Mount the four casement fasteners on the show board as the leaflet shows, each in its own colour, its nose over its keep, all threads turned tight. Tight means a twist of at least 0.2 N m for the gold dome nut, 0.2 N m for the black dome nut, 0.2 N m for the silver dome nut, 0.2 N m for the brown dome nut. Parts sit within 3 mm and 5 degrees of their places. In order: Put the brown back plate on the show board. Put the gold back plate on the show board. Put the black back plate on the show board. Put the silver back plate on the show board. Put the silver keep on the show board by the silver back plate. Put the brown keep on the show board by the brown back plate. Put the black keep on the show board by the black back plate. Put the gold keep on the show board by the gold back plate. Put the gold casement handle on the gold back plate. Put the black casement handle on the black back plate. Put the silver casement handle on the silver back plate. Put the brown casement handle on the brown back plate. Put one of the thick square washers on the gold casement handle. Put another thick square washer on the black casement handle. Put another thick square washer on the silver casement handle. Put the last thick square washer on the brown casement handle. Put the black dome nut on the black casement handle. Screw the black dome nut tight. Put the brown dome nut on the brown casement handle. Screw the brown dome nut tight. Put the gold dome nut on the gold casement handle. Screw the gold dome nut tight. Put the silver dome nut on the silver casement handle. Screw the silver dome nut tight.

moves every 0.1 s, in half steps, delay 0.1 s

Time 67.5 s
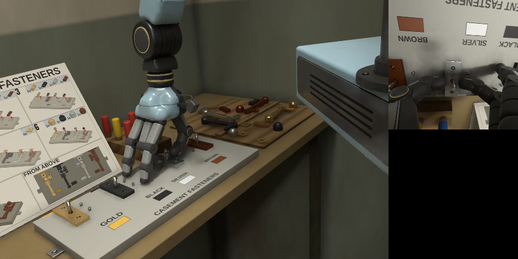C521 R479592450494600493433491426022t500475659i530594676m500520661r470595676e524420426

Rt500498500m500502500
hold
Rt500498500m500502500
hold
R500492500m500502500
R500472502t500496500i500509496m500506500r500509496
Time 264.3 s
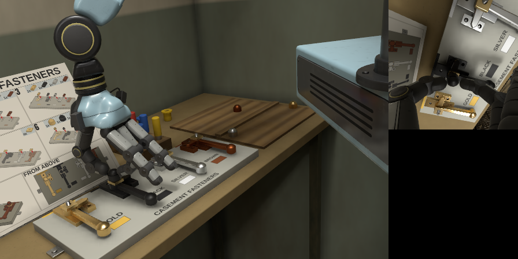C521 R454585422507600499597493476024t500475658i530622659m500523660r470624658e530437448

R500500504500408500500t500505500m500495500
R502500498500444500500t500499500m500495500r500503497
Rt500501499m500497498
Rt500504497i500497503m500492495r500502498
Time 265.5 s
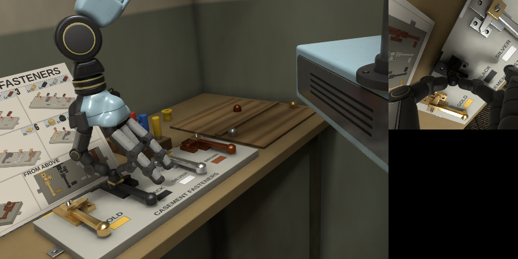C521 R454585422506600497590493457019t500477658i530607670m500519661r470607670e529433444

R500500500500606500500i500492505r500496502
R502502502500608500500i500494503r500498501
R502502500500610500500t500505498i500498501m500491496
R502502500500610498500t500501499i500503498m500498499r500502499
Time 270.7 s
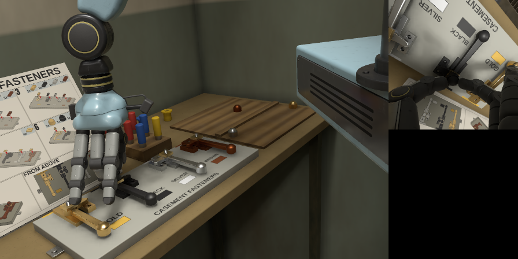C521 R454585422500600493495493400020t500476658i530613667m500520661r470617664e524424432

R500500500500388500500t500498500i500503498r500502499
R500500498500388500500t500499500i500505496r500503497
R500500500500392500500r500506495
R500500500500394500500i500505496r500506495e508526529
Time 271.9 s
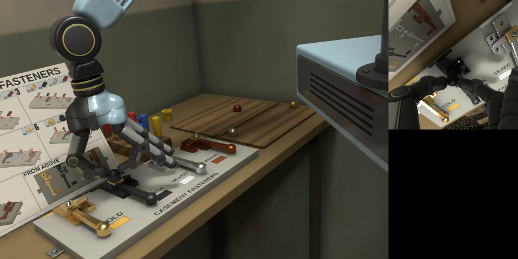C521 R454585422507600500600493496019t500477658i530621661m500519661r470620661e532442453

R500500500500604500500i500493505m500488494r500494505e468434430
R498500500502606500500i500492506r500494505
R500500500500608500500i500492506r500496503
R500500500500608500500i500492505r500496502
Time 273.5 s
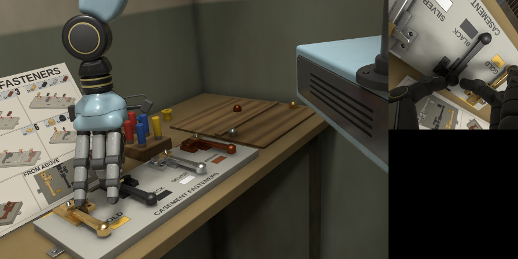C521 R453585422501600493513493401025t500474657i530617663m500523660r470616664e526428437

R500500498500392500500t500501500i500505495r500506495
R500500498500394500500r500505496
R500500500500396500500i500503498
R502502498500396500500e525554558
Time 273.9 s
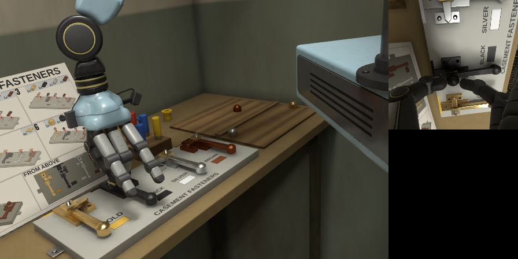C521 R454585422506600495578493438024t500475658i530623658m500523660r470622659e529434445

R500500498500398500500t500501500m500498500e534568570
R502500502500400502500t500505500m500495500
R500498500502402502500m500495500e514534531
R500500496502456500500t500504500m500495500
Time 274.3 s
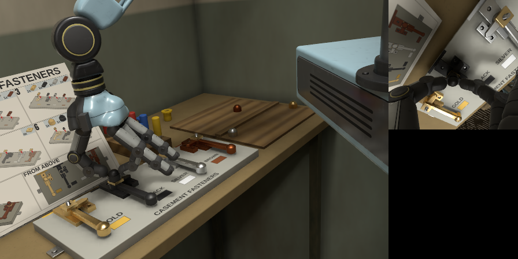C521 R454585423507600500600493505019t500477658i530625657m500520660r470622659e534445455

R502502500500534500500t500500499m500498499
R502502502500588500500t500502498i500497502m500493496r500500499
R500502500500604500500t500504497i500493506m500490495r500496503
R500500500500604500500i500493506m500491496r500494505e490466471
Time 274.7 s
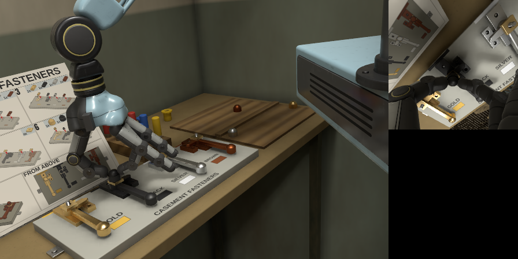C521 R454585422507600499598493481018t500477658i530622659m500519660r470620661e533442453

R500500498498604500500t500506497i500492506m500490495r500496503e474442440
R500500500498606500500i500492506m500489495r500497502e466434426
R500500500500606500500t500507497i500492506r500498502
R500500502500606500500i500493505
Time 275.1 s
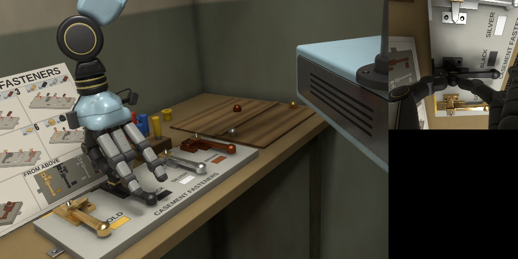C521 R454585422504600494559493419018t500477658i530613666m500519660r470610669e528431441

R500500502500606500500t500503499i500499500m500495498
R500500500500606500500t500499500i500505496m500499500
R500500500500560500500i500506496m500501500
R500500500500480498500t500498500
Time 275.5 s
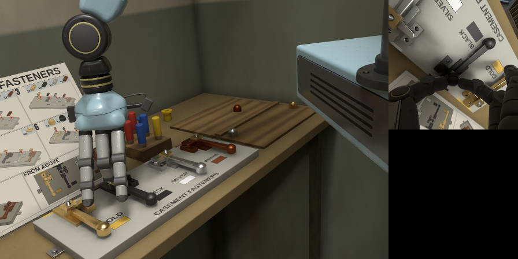C521 R453585422499600493489493401019t500477658i530612667m500519661r470611668e525425433

R500500502500418498500m500502500
R500500502500394500500t500498500m500502500
R502500498500392500500t500499500i500504497m500503500r500506496
R502500498500394500500i500505496r500507495
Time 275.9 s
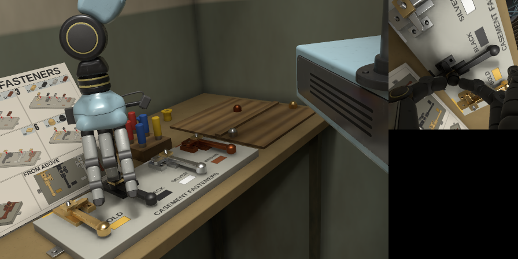C521 R453585422503600493542493410022t500475658i530615665m500521661r470611668e528431442

R500500498500394500500i500506495r500509493
R500500500500396500500i500506495r500507494e514536537
R500500500500398502500t500501500i500505495m500499499r500507494e519542543
R502500500500398502500t500505500m500495499
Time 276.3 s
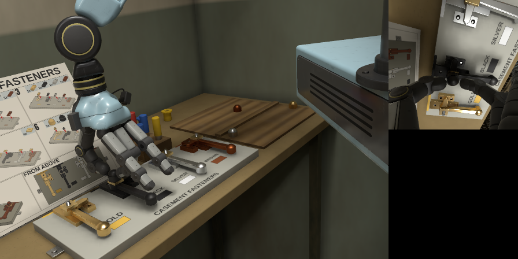C521 R454585422507600497593492463025t500475658i530622659m500523661r470620661e531439449

R502500500502398500500i500502498m500495500e512530529
R500500498502430500500t500504500m500495500
R500502498500504500500t500499500m500499500
R502500500500570500500t500501498i500498502m500495497r500499501
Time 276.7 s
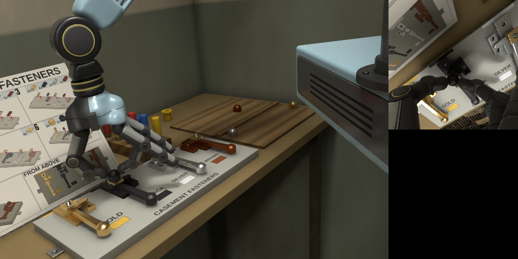C521 R454585422507600501598493519019t500478658i530625657m500520661r470625657e532443453

R502502500500600500500t500504497i500494505m500492495r500495504e479458457
R500500500500604500500t500503498i500493506m500494497r500493506e466436430
R500498500500604500500t500504498i500492506r500493505e468442432
R498498500500604500500t500505498i500492506m500493497r500492506
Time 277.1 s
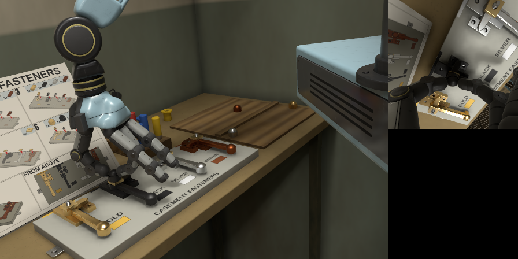C521 R454585422506600497588493453018t500477658i530619662m500519660r470619662e527432442

R500500502500606500500t500506498i500492506m500492496r500492506
R500500502500608500500i500492505m500490496r500492505
R500500502500610500500t500503499i500498501m500494498r500498501
R500500500500612500500t500500499i500504497m500499500r500504497
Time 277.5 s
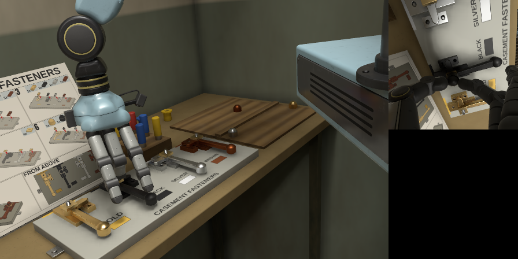C521 R454585422502600494532493405018t500477658i530609668m500519660r470609669e525426434

R500500500500578500500t500499500i500506496m500500499r500506496
R500500500500498500500t500498500m500501500e500500498
R502500500500424500500m500502500e512520531
R502500502500392500500t500498500i500501499m500503500r500501499
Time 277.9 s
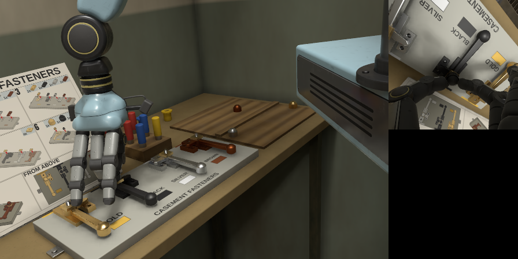C521 R453585422500600493503493400020t500476658i530614665m500520660r470615665e524426433

R500498500500388500500t500499500i500505496r500505496
R502500498500390500500i500508494r500507494
R502500498500392500500r500507494
R500500498500394500500i500505496r500505496
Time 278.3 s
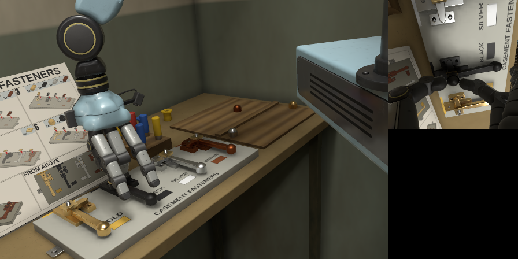C521 R454585422505600495573493432023t500475658i530620660m500522660r470620661e528432442

R500500498500394500500t500501500i500503497r500504497e521548553
R502502500500396500500t500505500m500496500e535574578
R502502502500398500500m500495500e534570570
R500500502502436500500t500501500
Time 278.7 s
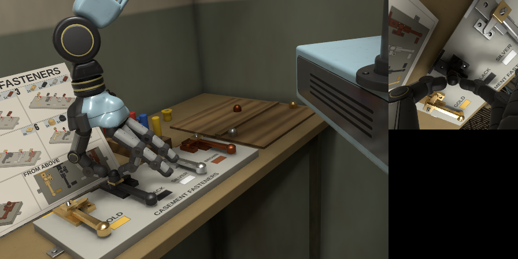C521 R454585422507600500600493500020t500477658i530624657m500520660r470625657e533444455

R500500496502510500500t500499500m500499500
R500500496500574500500t500502499i500499502m500496498r500498502
R500500500498600500500t500505498i500496504m500492496r500493506e480456459
R500500500500604500500i500493506r500493506e470434434
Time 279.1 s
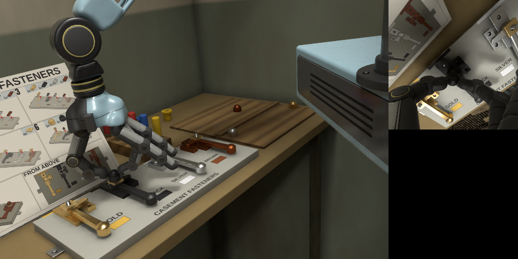C521 R454585422507600499599493487019t500477658i530624657m500519660r470624658e532441451

R500500502500604500500i500493506m500491496r500492506e472440436
R500500502500606500500t500506497i500492506m500490495r500492506
R500500502500606500500t500507497i500492506m500489495r500492506
R502500502500606500500i500492506m500488495r500492505
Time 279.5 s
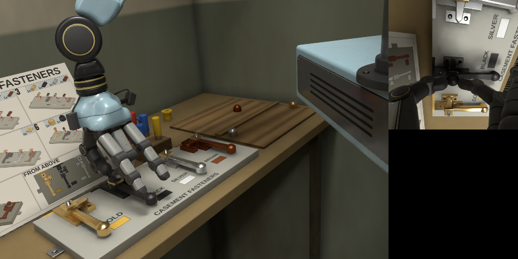C521 R453585422504600494564493423018t500477658i530615665m500519660r470614665e527431440

R502500502500606500500t500504498i500498501m500493497r500498501
R502500502500608500500t500501500i500504497m500499500r500504497
R502500500500578500500t500499500m500501500r500506496
R502500500500498500500
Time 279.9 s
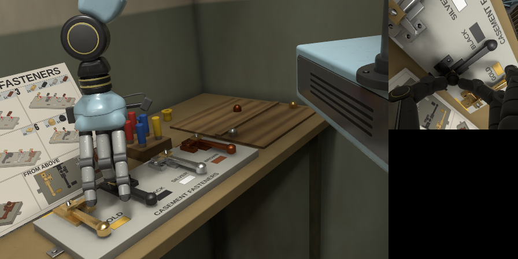C521 R453585422499600493494493400019t500477658i530613666m500519660r470612667e524425432

R502500500500426500500t500498500m500502500
R500500500500394500500t500498500m500502500
R500500498500390500500i500502498m500502500r500502498
R500500498500392500500i500505496r500505496
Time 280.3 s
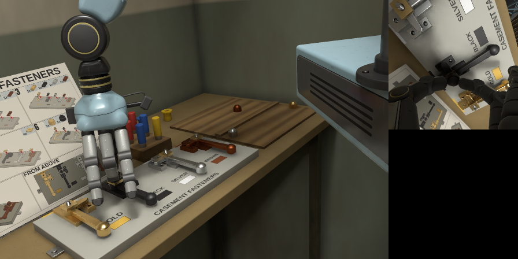C521 R454585422503600493540493409022t500475658i530615665m500521660r470614665e527430440

R502500500500394500500i500507495r500507495
R500500500500396500500i500506495r500507495e516540541
R500500498502398500500i500504497r500505496e528562564
R502500500502400500500t500504500i500503497m500496500e528564562
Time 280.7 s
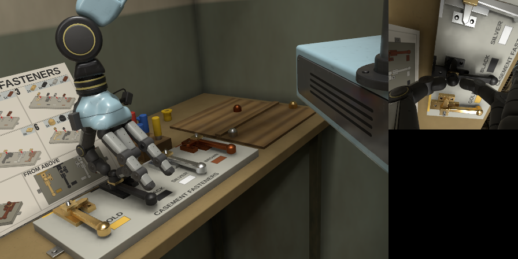C521 R454585422507600497592493461024t500475658i530622659m500522661r470623659e531439450

R502500502500400500500t500506500m500494500r500501499
R500500498500410500500i500501499
R500500498500446500500t500499500m500494500
Rt500501498i500499501m500495497r500501499
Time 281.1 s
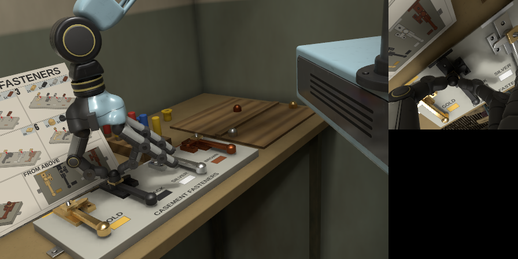C521 R454585422507600502596493526018t500478659i530625657m500520661r470623659e534446456

Rt500504497i500493506m500491495r500498502
Rt500508495i500493506m500488492r500494505
R500500498500512500500t500507496i500492506r500491507
R500500498500548500500i500492506m500487493r500491507
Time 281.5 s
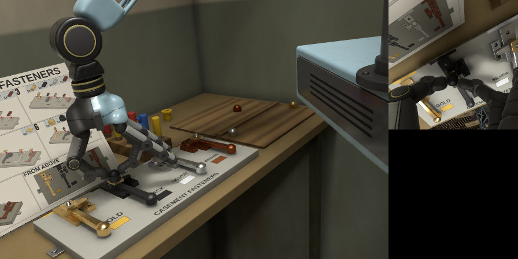C521 R454585422507600502596493528018t500477658i530619662m500519661r470618663e534446456

R500500500500584500500i500492506r500494504
R500500500500600500500i500492505e495480486
R500500500500602500500i500492505r500498501
R500502500500602500500i500492505r500495503e480456459
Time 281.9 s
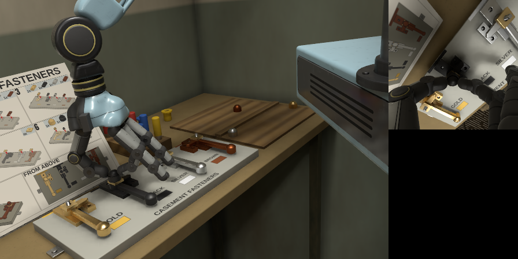C521 R454585422507600498596493472018t500477658i530609669m500519661r470609669e533441453

R500502500500604500500i500492505r500494503e466432426
R498500500500606500500t500507497i500492504r500495503
R500500502500606500500r500495502
R500500502500606500500t500505498i500499501m500492496r500497501
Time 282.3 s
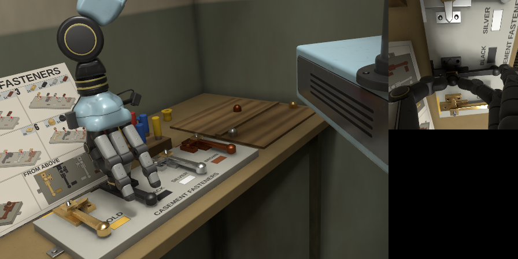C521 R454585422504600494551493415018t500477658i530599674m500518660r470603673e528430440

R502500502500606500500t500501499i500503499m500498499r500501500
R500500502500594500500t500499500i500504498m500499500r500504498
R502500502500522500500i500502499m500501500e493492486
R500500500500444500500t500498500
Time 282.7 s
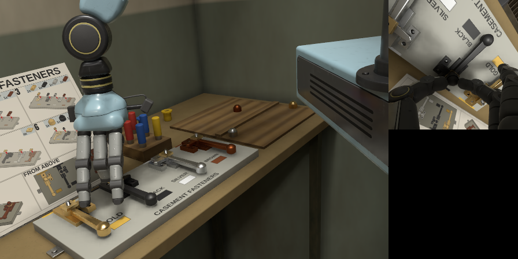C521 R453585422499600493486493401019t500477658i530601674m500519661r470603673e525425433

R500502500500402500500t500497500i500505497m500503500r500504498
R502500500500394500500t500498500i500507495m500503500r500507496
R502500498500392500500m500503500
R500500498500392500500t500501500i500509494r500507495
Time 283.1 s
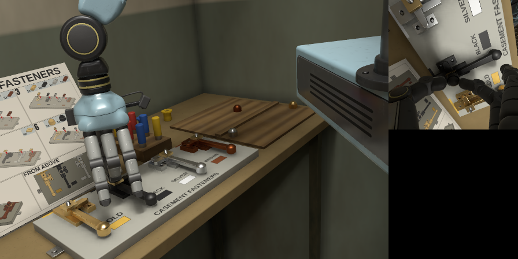C521 R454585422503600494550493414024t500475658i530607670m500522661r470609669e528432442

R500500500502394500500i500511493m500500499r500510492e512538539
R500500500502398500500i500511492r500511491e515542543
R502500500500400500500t500502500i500511491m500497499r500510491
R500500500500400500500t500505500i500507494m500495500e512534531
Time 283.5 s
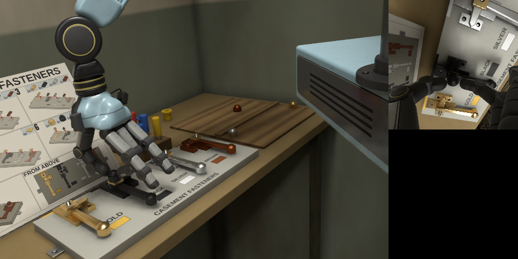C521 R454585422507600498596493471024t500475658i530619662m500522660r470620661e531440451

R500500498500404500500
R502500498500464500500t500504500m500495500r500502499
R502500500500540500500t500501499m500496498
R502502500500590500500t500503497i500494505m500492495r500496504
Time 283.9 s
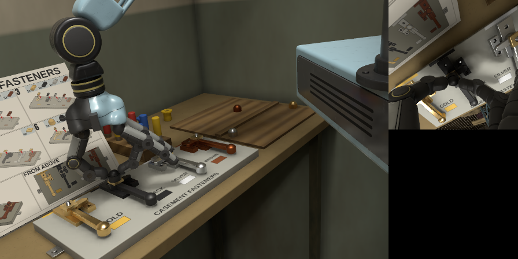C521 R454585422507600501599493514019t500477659i530624657m500520661r470626656e532442453

R502502500500604500500t500506496i500493506m500489493r500493506e471446442
R500500502500604500500i500492506m500489494r500493506e464434426
R498498500500604500500i500492506m500490495r500492506
R500500502500606500500i500492506r500492506
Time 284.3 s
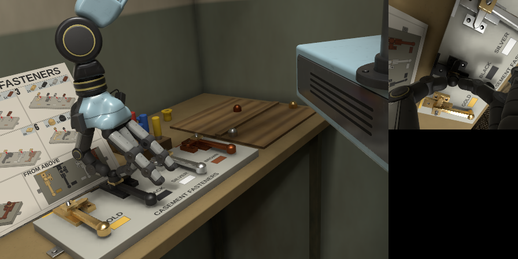C521 R454585422506600496584493446019t500477657i530616664m500519660r470619662e527432441

R502500504500610500500t500508497i500492505m500489495r500492506
R500500500500610500500t500506497m500490496
R498500498498610500500t500502499i500501499m500496498r500501499
R500500500498606500500t500499500i500506496m500500499r500505496
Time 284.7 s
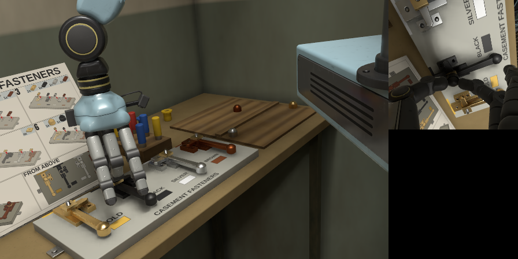C521 R453585422501600493522493403019t500477658i530608669m500520660r470611668e524426433

R502500500500542500500t500499500
R500498500502456500500t500498500i500503498m500501500r500503498e505508512
R500500502500400500500t500498500m500502500
R500500500500388500500
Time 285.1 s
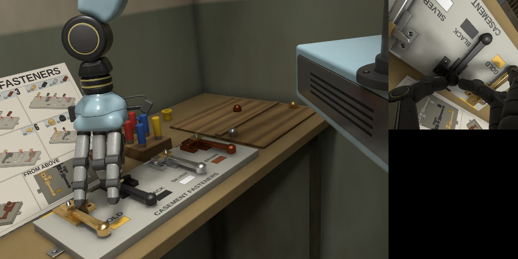C521 R454585422501600493513493401021t500476658i530613666m500520659r470616664e525427434

R500500498500390500500i500504497m500502500r500502498
R500500498500392500500i500507495r500505496
R500500500500392500500i500508494r500507494
R502500500500394500500i500507495r500506495e514534537
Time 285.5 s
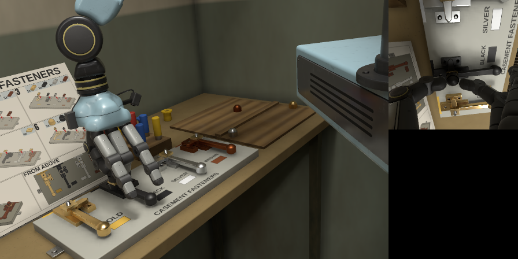C521 R454585422506600496579493439024t500475657i530618662m500522659r470619662e528433443

R502500498500396500500t500503501i500505496m500498501r500505496e530560566
R502500498500396500500t500505500m500496500e535574576
R502500504500402500500t500505500m500495500r500501499
R500500500502436500500t500499500m500495500e511526523
